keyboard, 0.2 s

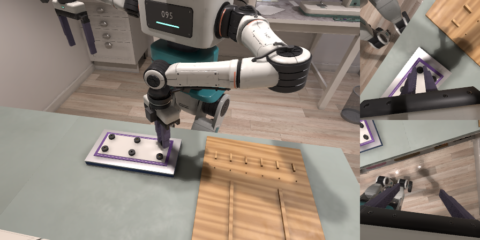R -402 357 842, 0 100 0, -82 0 57, 128. L -57 538 484, 0 100 0, 59 0 -81, 21. Base. Camera 587, 0 67 74, 100 0 0

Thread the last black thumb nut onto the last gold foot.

L> e23 x21
